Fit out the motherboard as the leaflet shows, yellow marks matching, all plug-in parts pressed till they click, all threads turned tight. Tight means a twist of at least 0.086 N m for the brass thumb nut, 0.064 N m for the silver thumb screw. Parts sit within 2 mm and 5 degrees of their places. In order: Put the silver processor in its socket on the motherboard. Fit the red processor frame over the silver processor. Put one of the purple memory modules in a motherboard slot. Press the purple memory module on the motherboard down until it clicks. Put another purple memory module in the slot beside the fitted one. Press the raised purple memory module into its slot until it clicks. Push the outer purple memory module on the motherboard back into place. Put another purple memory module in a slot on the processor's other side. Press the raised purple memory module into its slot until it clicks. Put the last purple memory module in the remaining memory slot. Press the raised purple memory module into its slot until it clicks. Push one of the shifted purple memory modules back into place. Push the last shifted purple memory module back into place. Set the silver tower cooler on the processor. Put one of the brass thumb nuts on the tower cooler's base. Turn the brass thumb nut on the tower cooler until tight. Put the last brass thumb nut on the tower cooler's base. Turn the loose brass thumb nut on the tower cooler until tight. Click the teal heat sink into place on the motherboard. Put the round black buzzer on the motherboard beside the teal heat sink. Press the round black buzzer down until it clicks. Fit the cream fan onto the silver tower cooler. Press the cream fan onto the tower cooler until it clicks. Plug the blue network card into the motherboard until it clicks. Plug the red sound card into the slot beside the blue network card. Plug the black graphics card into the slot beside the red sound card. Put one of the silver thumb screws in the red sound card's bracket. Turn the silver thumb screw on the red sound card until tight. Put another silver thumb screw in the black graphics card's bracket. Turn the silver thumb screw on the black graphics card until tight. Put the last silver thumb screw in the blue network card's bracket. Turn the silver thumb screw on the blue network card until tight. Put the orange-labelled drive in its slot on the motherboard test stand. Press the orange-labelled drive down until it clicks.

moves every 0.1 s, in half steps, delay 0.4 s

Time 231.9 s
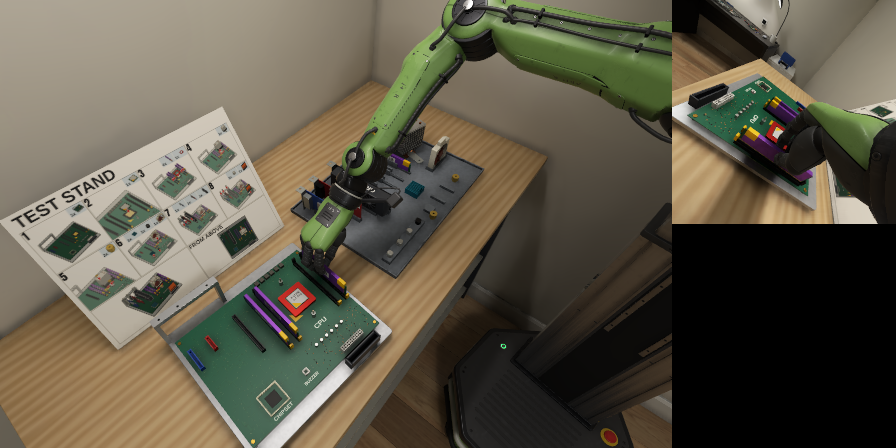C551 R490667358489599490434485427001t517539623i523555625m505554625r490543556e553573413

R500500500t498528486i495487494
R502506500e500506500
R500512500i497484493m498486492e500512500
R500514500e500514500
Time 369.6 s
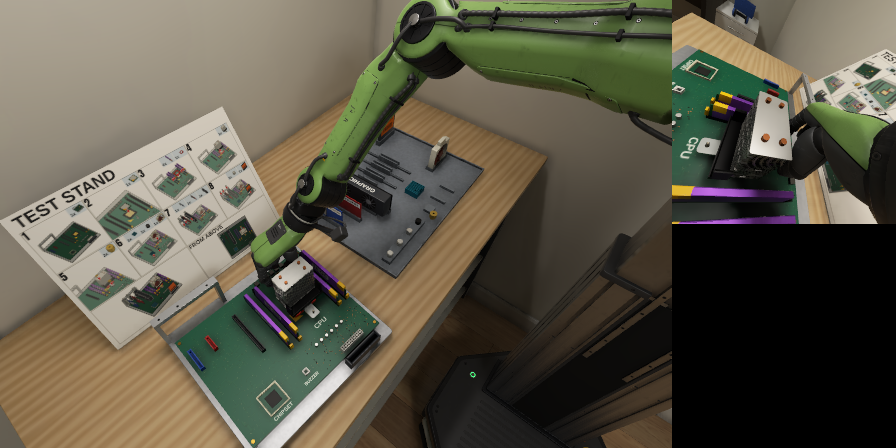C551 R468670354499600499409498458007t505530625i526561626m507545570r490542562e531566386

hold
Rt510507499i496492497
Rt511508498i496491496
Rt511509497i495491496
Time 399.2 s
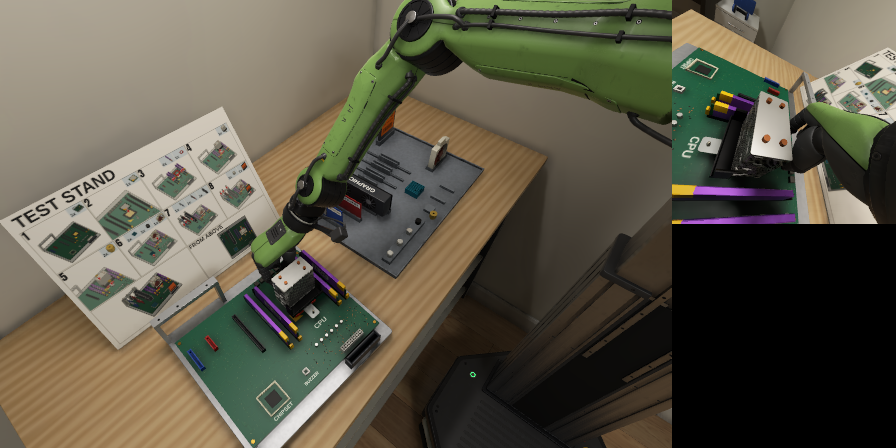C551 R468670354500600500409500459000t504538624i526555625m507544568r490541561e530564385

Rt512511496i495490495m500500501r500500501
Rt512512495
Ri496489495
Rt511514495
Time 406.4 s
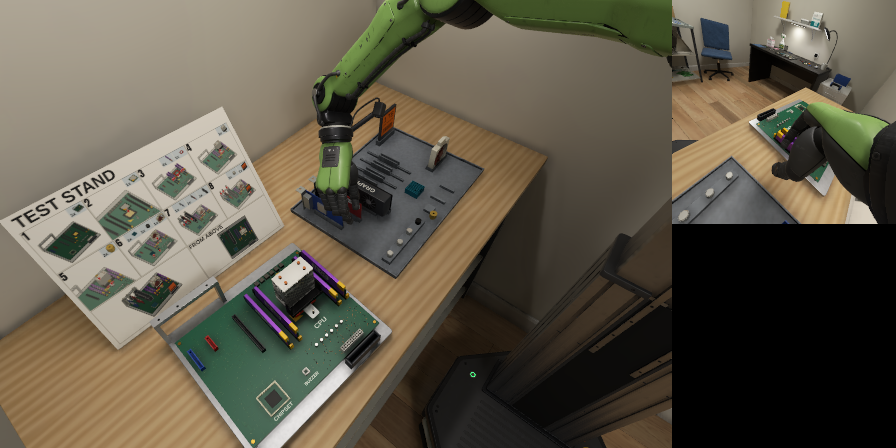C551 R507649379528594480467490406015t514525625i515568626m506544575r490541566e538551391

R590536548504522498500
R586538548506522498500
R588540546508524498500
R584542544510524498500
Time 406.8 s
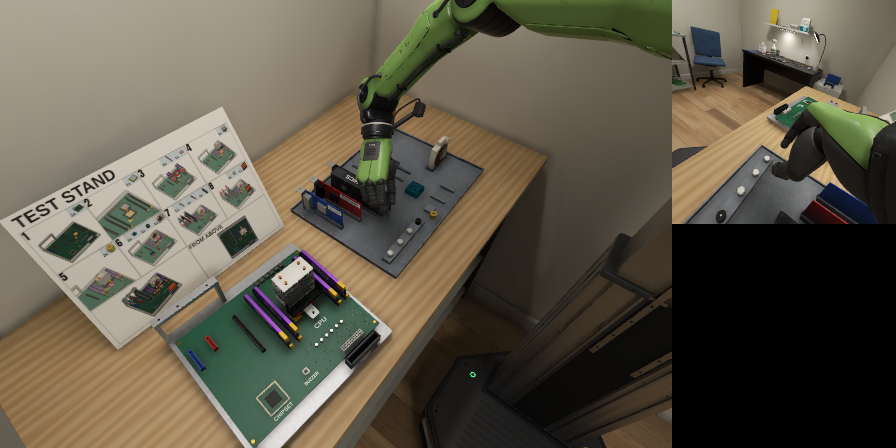C551 R527655388528592473457487411015t514525625i515568626m506544575r490541566e552557398

R570548533516522499500
R553554521522518501500
R530536509516510501500
R510512502
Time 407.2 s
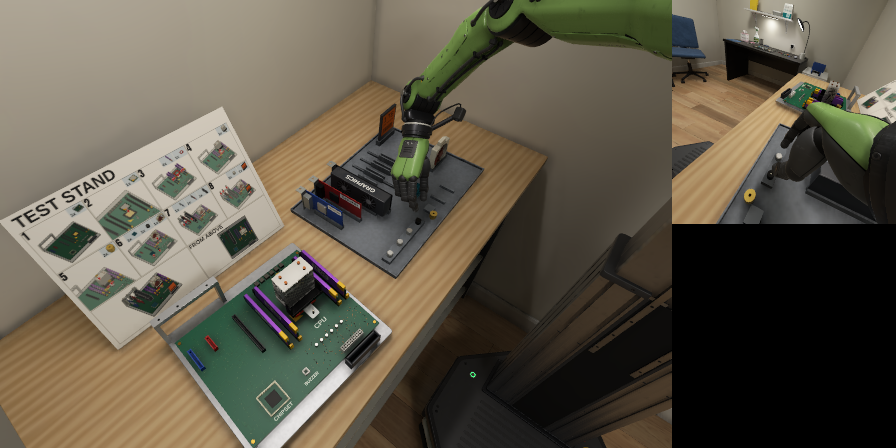C551 R545664399524593472442491419015t514525625i515568626m506544575r490541566e567563402

hold
hold
hold
R500510498504504502500
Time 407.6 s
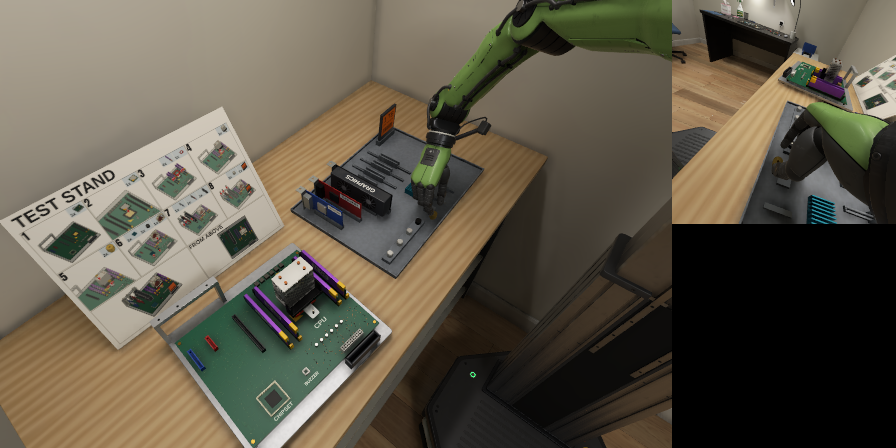C551 R555672403521596480434499425015t514525625i515568626m506544575r490541566e577566402

R500522498506506502500
R500522498504506504500
R500518498504504504500
R500514500504502504500
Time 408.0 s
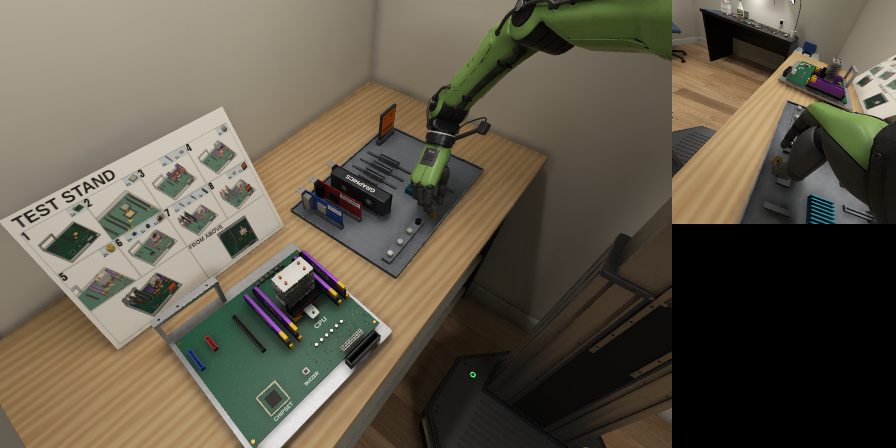C551 R554672403521596480434499425015t514525625i515568626m506544575r490541566e577566402

R500512498504500504500
R500512498
R500508500502500502500
hold
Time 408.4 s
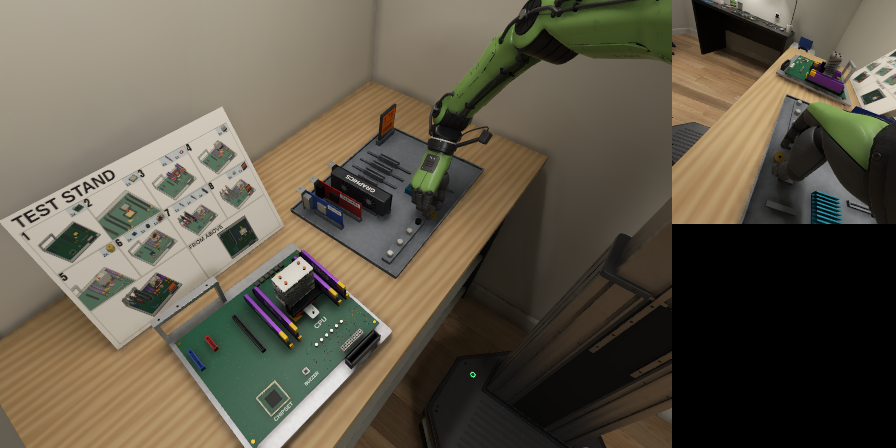C551 R554676403519597483431500427015t514525625i515568626m506544575r490541566e579569401

hold
Rt501507500i500496500
Ri500495500
Rt500507500i500494500
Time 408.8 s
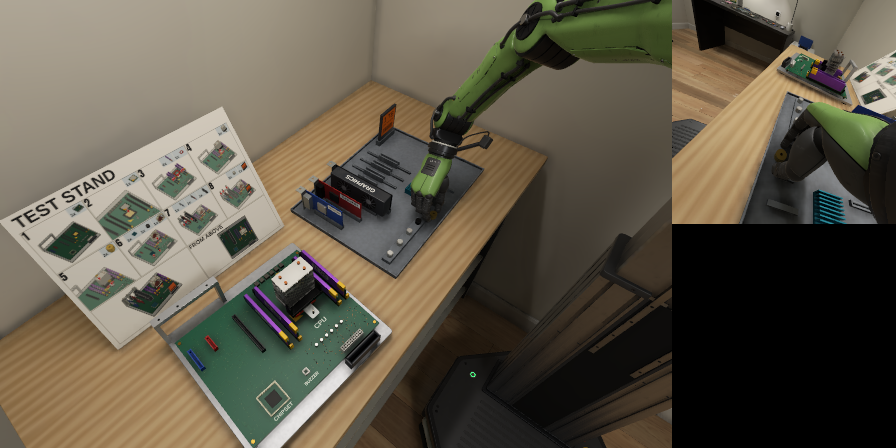C551 R554679403516597484431500427015t514525625i515567626m506544575r490541566e579571401

Rt500507500i500494500
Rt500502499i500498499
Rt501506498i501494498m500500499r500500499
Rt501511496i502489496m500500497r500500497
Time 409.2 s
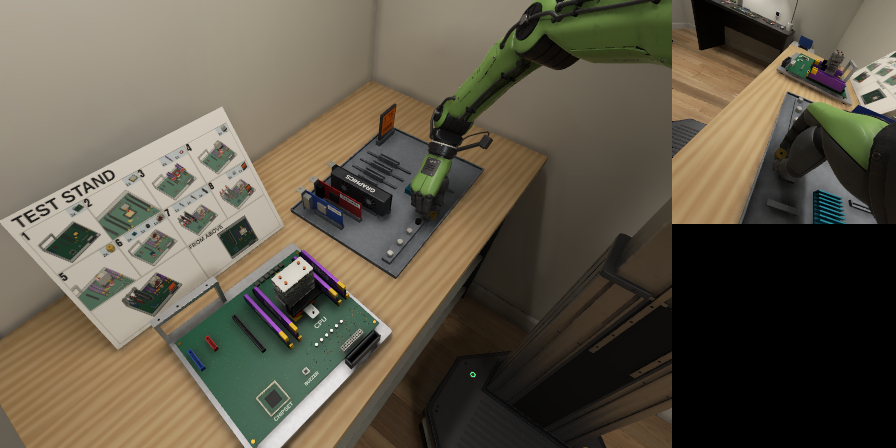C551 R554679403516597484431500427008t515531625i515563626m506544575r490541566e580571400

Rt501514495i502487496
Rm500500497r500500497
Ri502487496m500500497r500500497
Rm500500497
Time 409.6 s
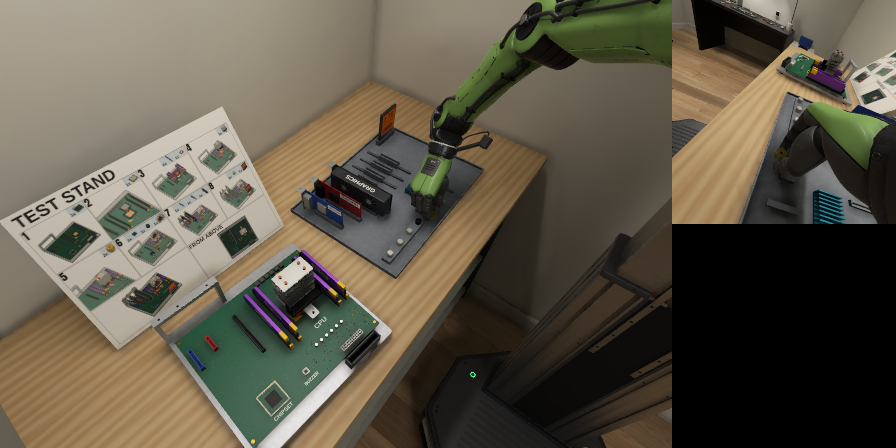C551 R554679403516597484431500427005t515533625i515561625m506544574r490541565e580571400

Rt501511497i502489496m500500497r500500497
Rt501507498i501493498m500500497
R502494500500500500500t501505499i501494499m500500497r500501497
R500474500494500494500m500500497r500501499
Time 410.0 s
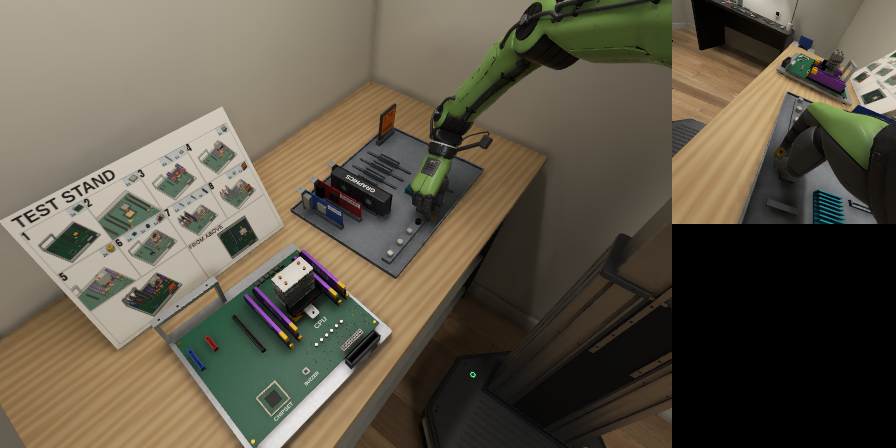C551 R554679403516597484431500427004t515534624i515561625m506544570r490541561e580571400

R500458502489498487500
R498468502t500507498
hold
R500496498500500500500
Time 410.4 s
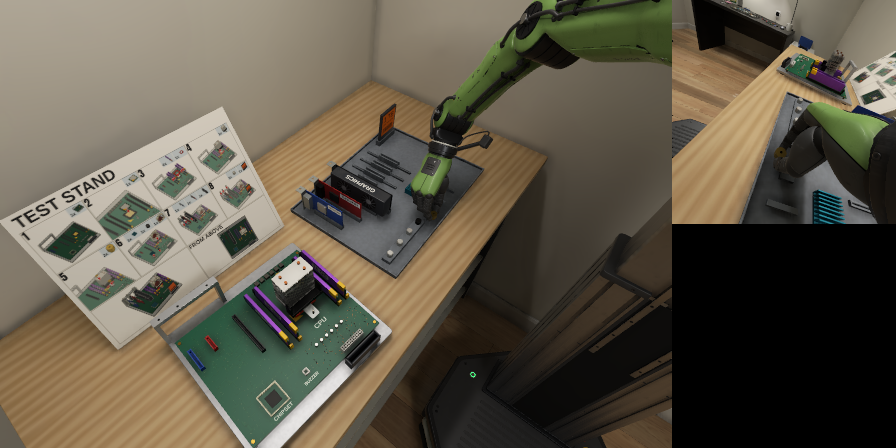C551 R554678403517597484431500427005t515533624i516561626m506545567r490541558e580571400

Rt501507498i501493497
hold
Rt501508498
R500490500m500500499r500501499e502490500
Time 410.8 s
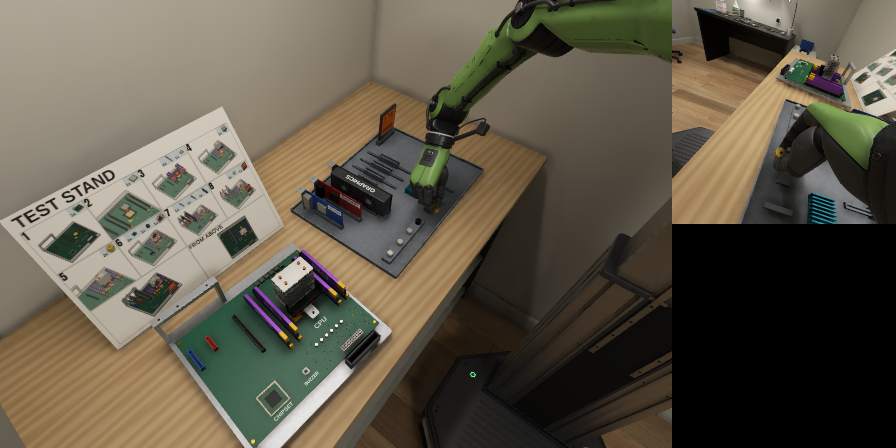C551 R554673403522595479432500427005t515533624i516561626m506545565r490542558e577567402

R500476500i500492498e502476500
R500466498t501509498i501492498e500466500
R500470498m500500499r500500499e500470500
R500482498i501491498
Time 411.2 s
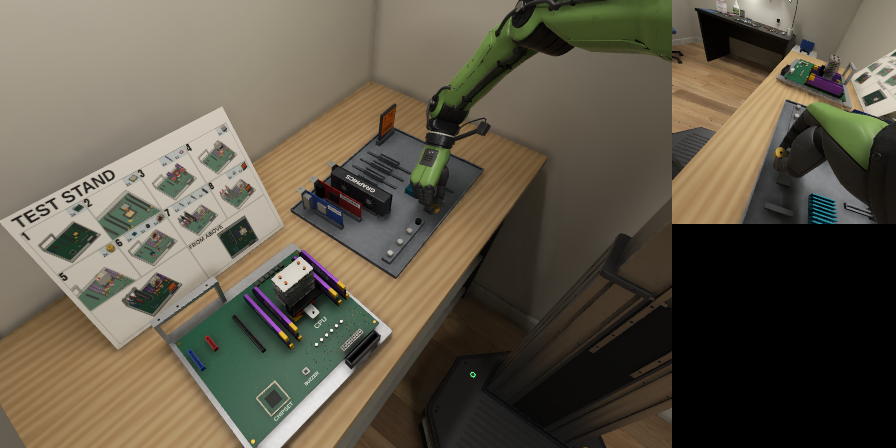C551 R554672403523595480432500426005t515533624i516561625m506545565r490542558e577566402

hold
hold
hold
hold
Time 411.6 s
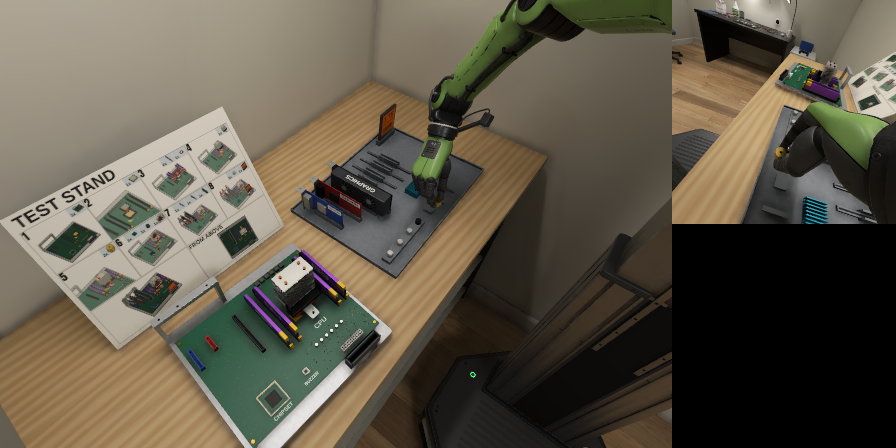C551 R554667403522595480432500427005t515533624i516561625m506545564r490543557e577561402

R502474502490498498500
R500448504478496495500
R500434504472494495500
R500434502472494495500t502510497i502490496m500500499r500501499
